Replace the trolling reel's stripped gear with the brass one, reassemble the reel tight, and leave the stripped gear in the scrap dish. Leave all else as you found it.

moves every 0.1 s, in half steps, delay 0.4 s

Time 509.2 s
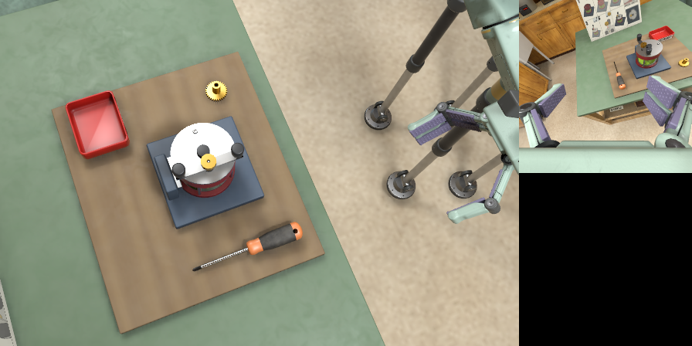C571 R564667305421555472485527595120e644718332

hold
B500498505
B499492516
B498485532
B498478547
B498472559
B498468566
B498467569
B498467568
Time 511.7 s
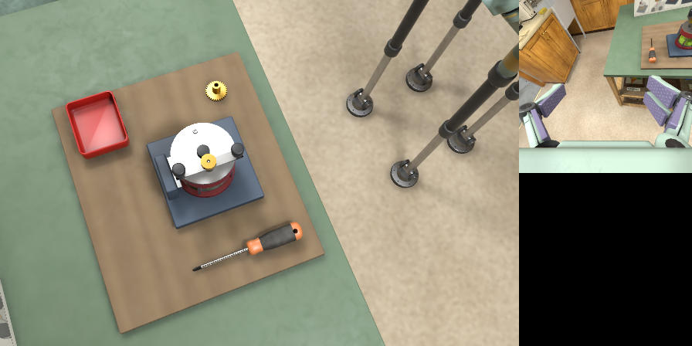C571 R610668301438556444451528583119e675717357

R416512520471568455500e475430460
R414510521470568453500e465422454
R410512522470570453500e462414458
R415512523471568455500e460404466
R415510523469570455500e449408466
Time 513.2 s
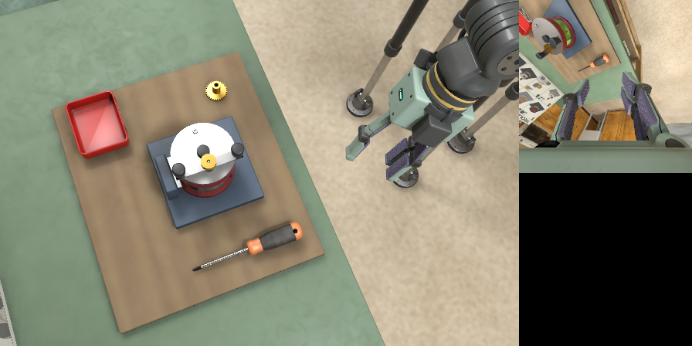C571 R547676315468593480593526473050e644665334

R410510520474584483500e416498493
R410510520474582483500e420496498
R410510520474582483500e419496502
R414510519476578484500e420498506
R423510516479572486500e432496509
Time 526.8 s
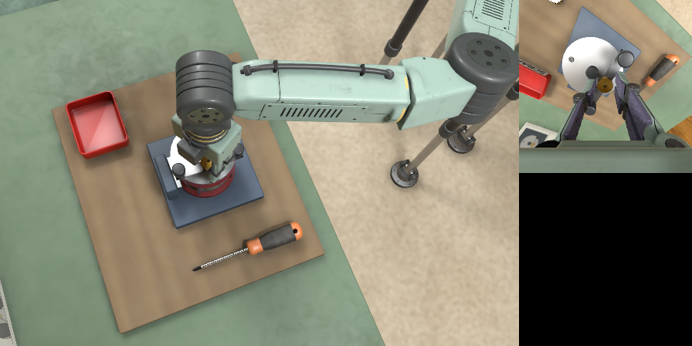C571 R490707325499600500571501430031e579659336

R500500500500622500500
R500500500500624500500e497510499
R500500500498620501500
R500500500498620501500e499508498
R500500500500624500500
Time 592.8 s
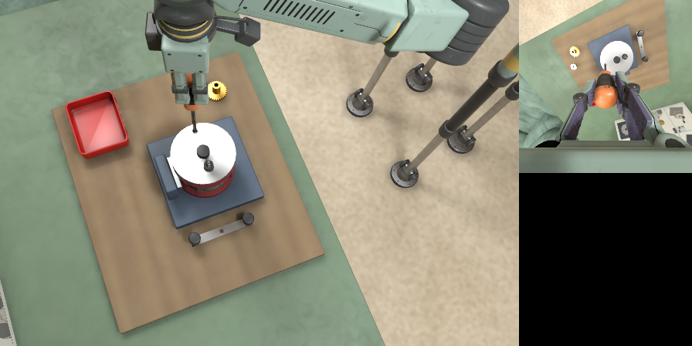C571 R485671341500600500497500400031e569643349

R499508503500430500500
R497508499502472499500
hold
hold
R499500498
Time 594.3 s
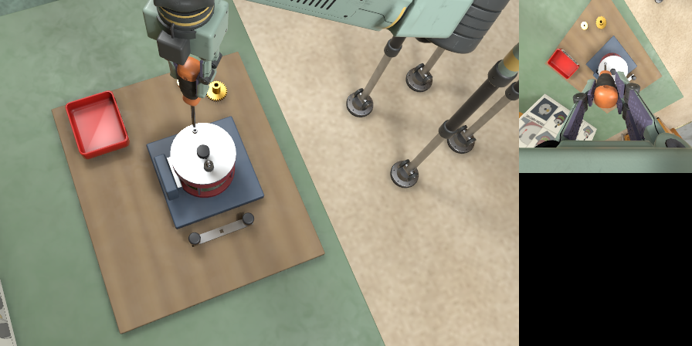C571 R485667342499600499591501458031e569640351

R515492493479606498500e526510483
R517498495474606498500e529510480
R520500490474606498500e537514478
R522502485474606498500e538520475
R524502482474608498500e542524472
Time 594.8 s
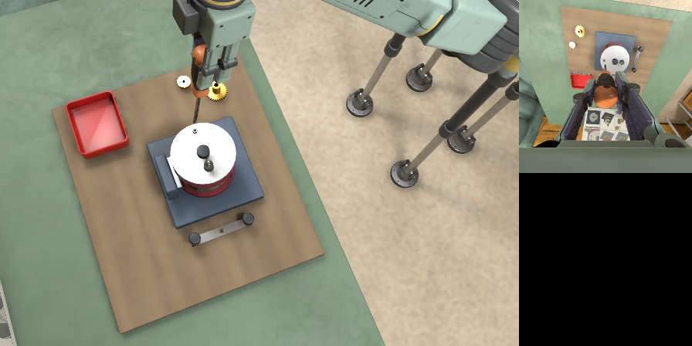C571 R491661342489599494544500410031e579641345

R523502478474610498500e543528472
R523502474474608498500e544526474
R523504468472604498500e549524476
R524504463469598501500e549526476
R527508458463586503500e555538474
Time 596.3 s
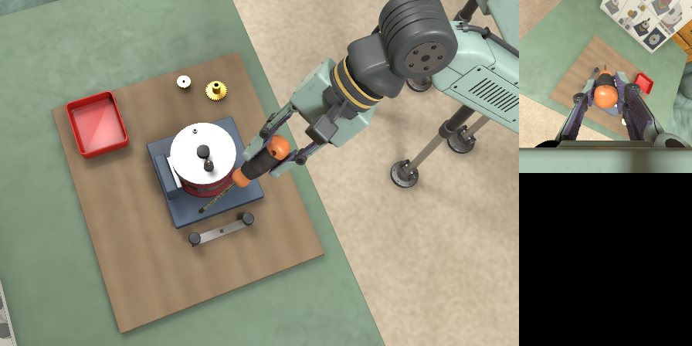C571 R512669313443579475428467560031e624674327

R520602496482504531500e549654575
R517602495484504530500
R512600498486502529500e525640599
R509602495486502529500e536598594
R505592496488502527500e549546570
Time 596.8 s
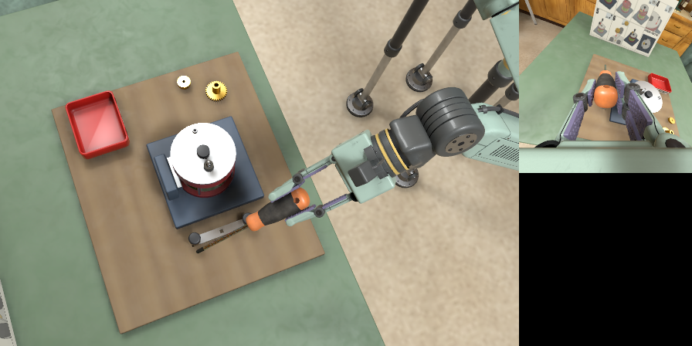C571 R521694302418549469453473584031e646714335

R505584496491500524500e552506545
R505572496493500519500e546482519
R504560499494500514500e537472503
R501548497497500509500e525470494
R500534500497500505500e514476491
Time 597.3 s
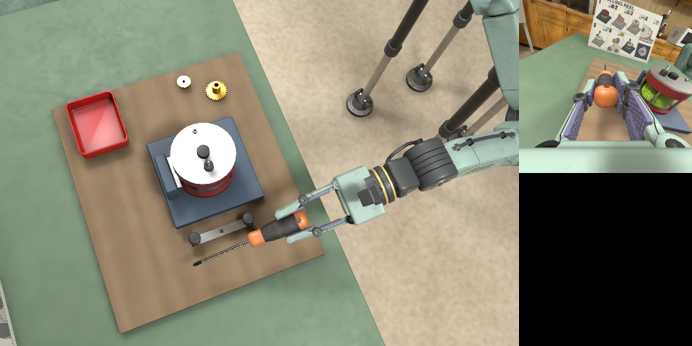C571 R524721301408520466462474589031e655743359

R500520500e508482491
R501510502e503492495
Re501496497
Re500500500
R501504496501502502500e498500501
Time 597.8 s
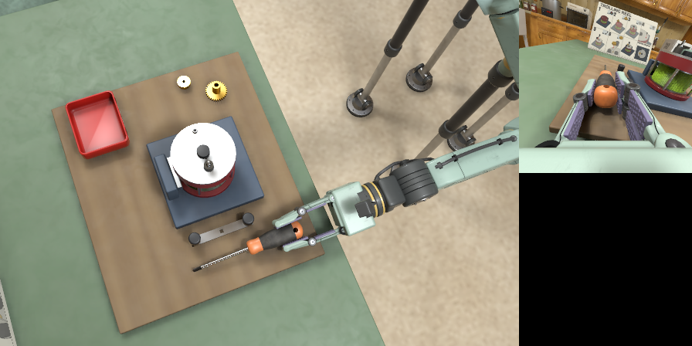C571 R525735300406507465465474590031e664738360

Re500498500
Re500500500
Re497510503
Re499506503
Re499504503
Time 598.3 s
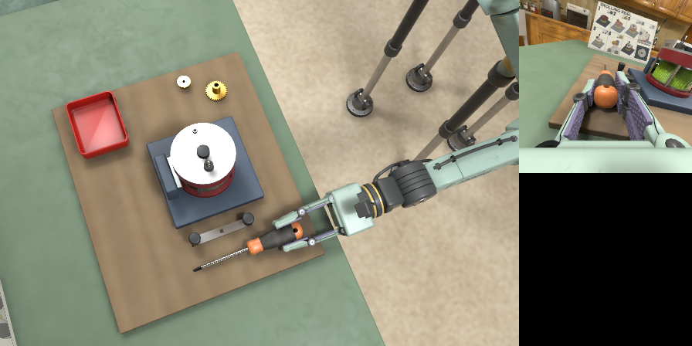C571 R525737301406506466466474590031e664737360

Re499504503
R500500500500500500513
hold
hold
hold
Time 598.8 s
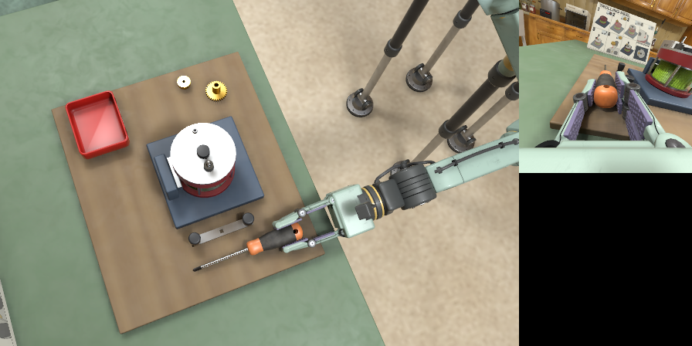C571 R525737300406506466466474590031e664737360

R500496500
R500484500501500496500e497506503
R498466501503498491500e494500495
R494438502507498483500e495470470
R487416504513498475492e493424437
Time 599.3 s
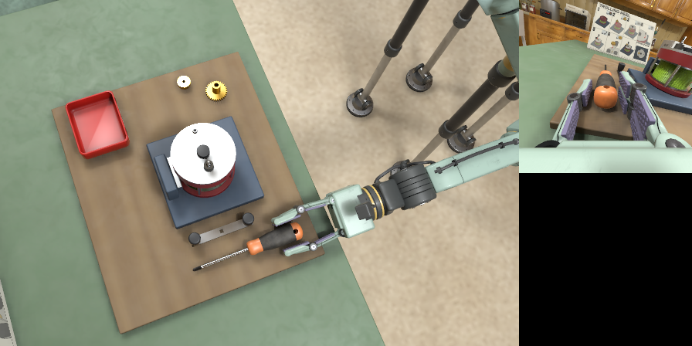C571 R525737300406506466466474590044e664736360

R469408508522496464500e469390409
R455414510530492455500e439362393
R446418515535490451500
R445422517539486450500
R447434525539480452500
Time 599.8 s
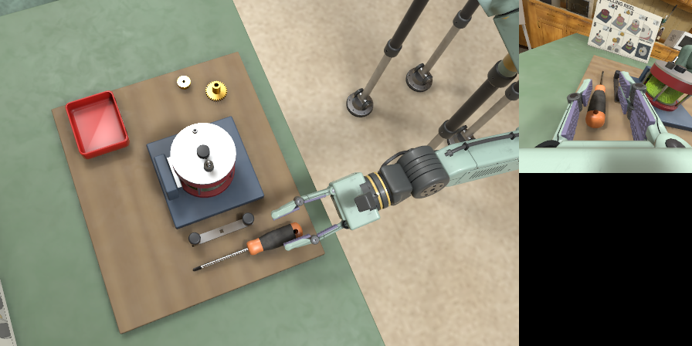C571 R523722301409522466461473588042e663730353

R451450530539472456500
R451464538538460461500
R453474544539452463500e366396494
R457488549540444467500e372414507
R460494552538438469500e369432516
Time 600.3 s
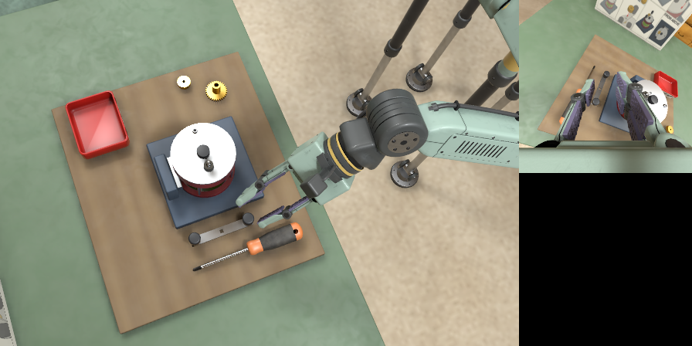C571 R509703306432568472437467570036e640690329

R461502556537436470500e371450524
R462504554535438470500e379466530
R462502554533440471500e383480535
R464502551531444473500e396492537
R472502538523456480500
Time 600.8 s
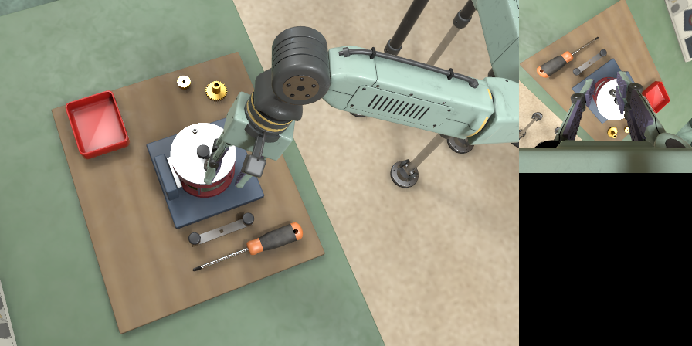C571 R497698318470593479405474519036e606665328

R483500524517470486500
R493500513
R499502503502496499500
hold
hold
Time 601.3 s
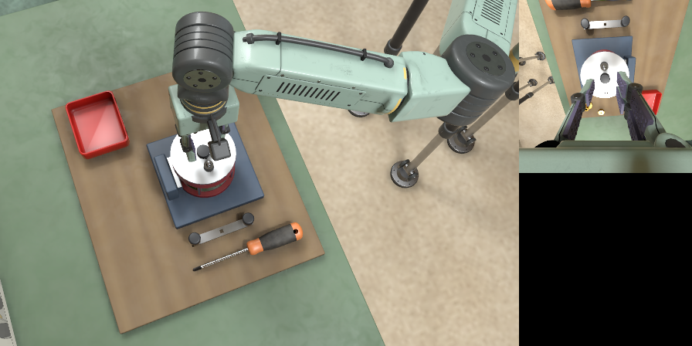C571 R489699330497600497404496471036e578660336

R500516500500502500496
R500532500
R500544500
R500546500e508518491
R500542500e504516492
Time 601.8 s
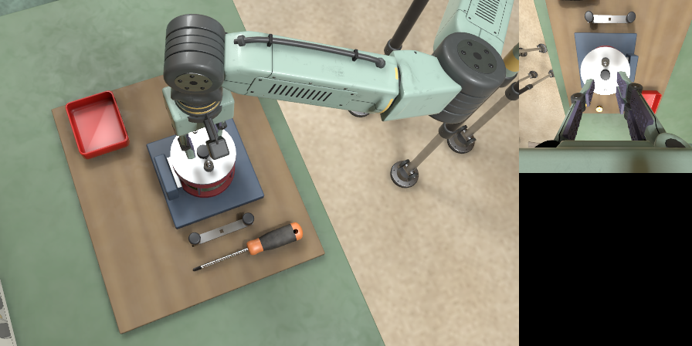C571 R488699331500600500406500465036e575661337

R500532500e505512494
R500518500
hold
hold
R500500500500500500480
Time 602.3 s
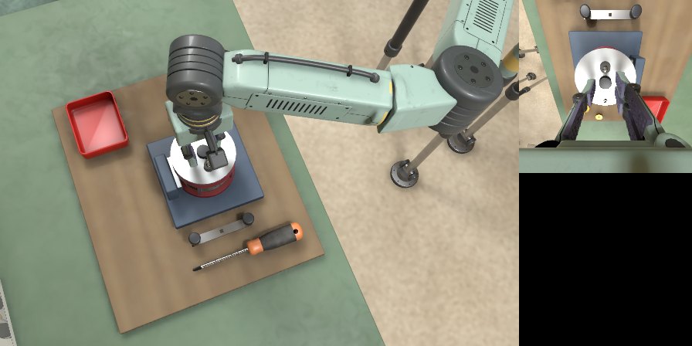C571 R488709331500600500406500466032e576666335

hold
hold
hold
hold
hold
hold
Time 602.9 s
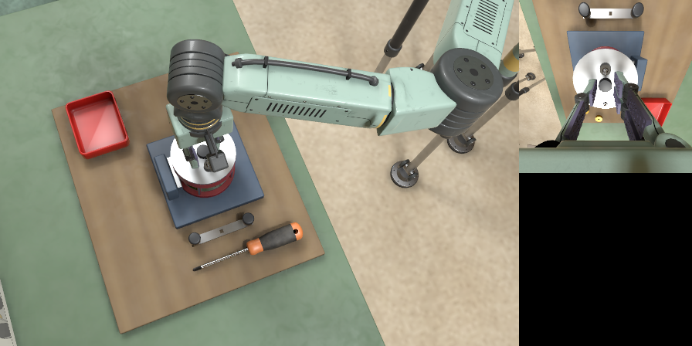C571 R488711331500600500406500466024e577667335

hold
R500498500
R500494500
R500488500
R500490500
hold
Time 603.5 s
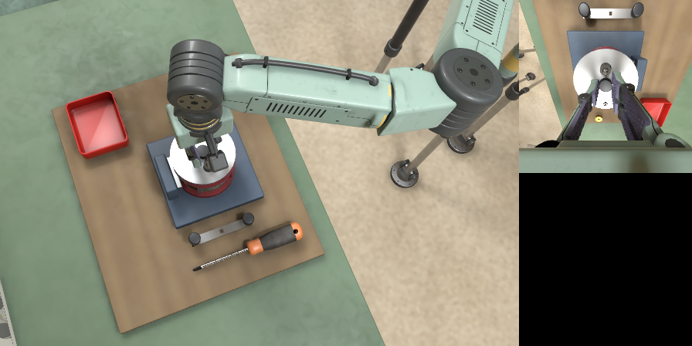C571 R488711331500600500406500466020e577667335

R500498500
hold
hold
hold
R500484500
R500468500
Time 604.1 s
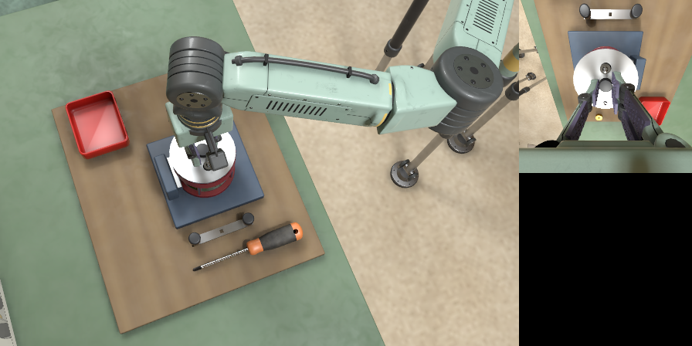C571 R488710331500600500406500466020e576666335

R500454500
R497450505
R478460530e475476520
R454478561e455480531
R442494581
R439498586
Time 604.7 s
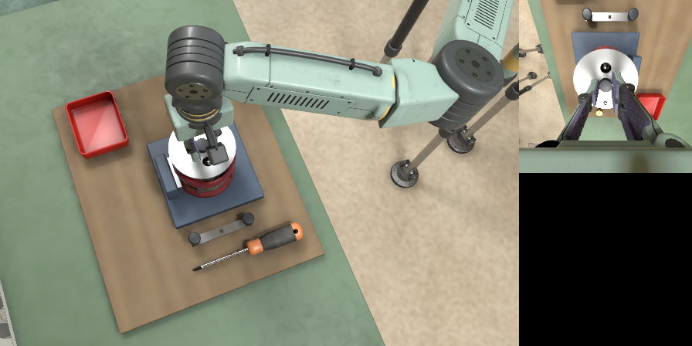C571 R488704331500600500406500466020e576664336

R438500584
R438506584e439500546
R446532574e451506538
R459558555
R477584532
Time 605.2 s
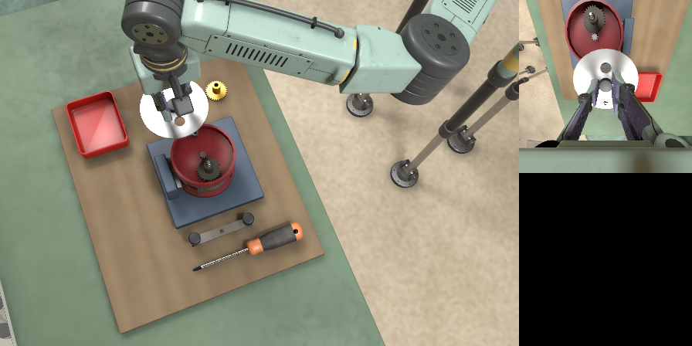C571 R477699346501600500406501466020e564660344

R491600511
R500606500e507552477
R502600499e507546481
R502578499e505534488
R500552500
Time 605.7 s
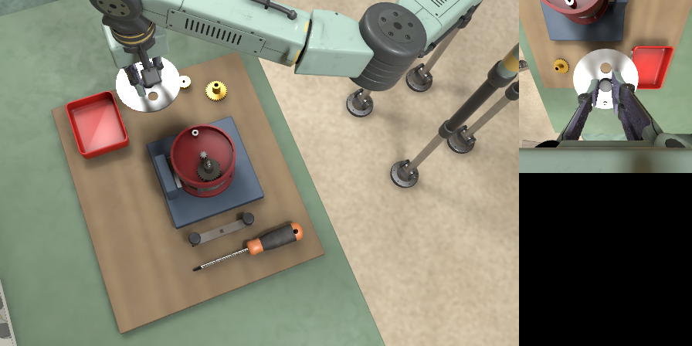C571 R464709363500600500406500466020e552665351

R500534500
R500522500
R500512500
hold
hold
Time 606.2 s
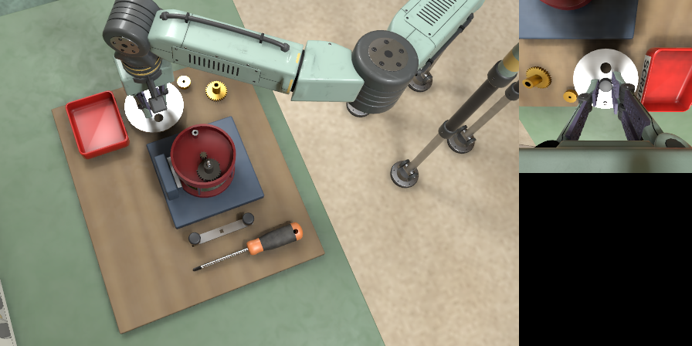C571 R464732363500600500406500466020e553676347

R500500500500500500512
hold
hold
hold
hold
hold
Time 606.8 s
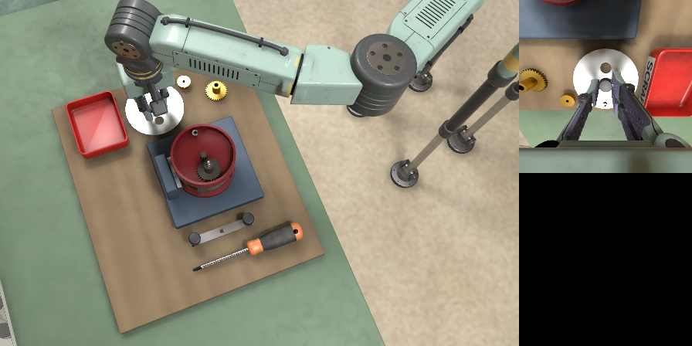C571 R464735363500600500406500466020e553678347

R500492500
R500478500
R500452500498502501500
R503426501497508503500e505462503
R503408501494522508497e513448500
R502398499490542514500e525446494
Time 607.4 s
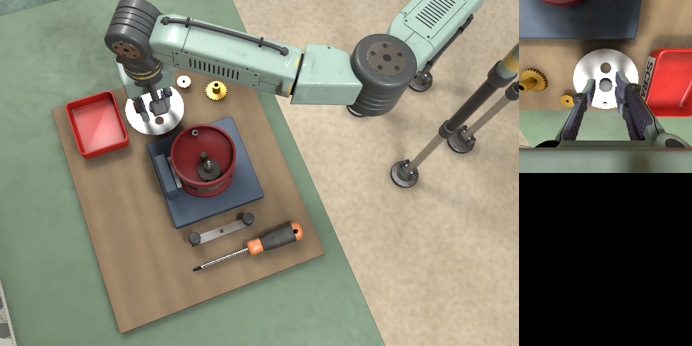C571 R464735363500600500406500466032e553678347

R506398498485556519500e534448487
R509402495483562520500e543454482
R519414479482566516500e551466476
R532436454481566512500e561474468
R545466431479558507500
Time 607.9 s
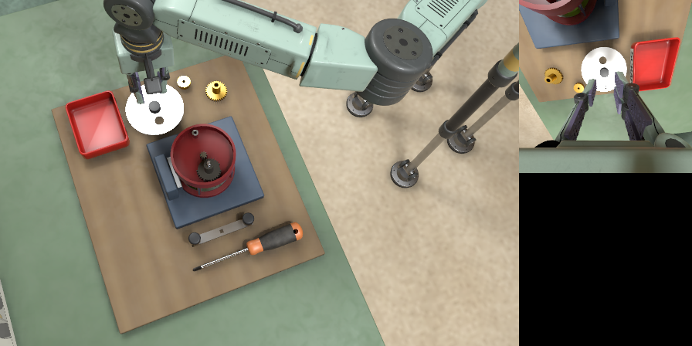C571 R464715363494600496402493482029e556667347

R555494420481546500500
R556510417482540495500
R557518415481538493500e568508468
R555516416482536495500e569506472
R554514418484534495500e567510475
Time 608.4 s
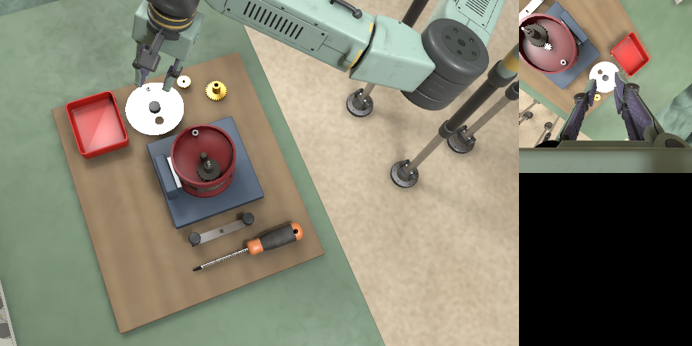C571 R470696357477597489408482535029e571659340

R545512431486528496500e555512481
R532508450489520497500e540508487
R519506473493512498500e525502494
R507502489e508502498
hold
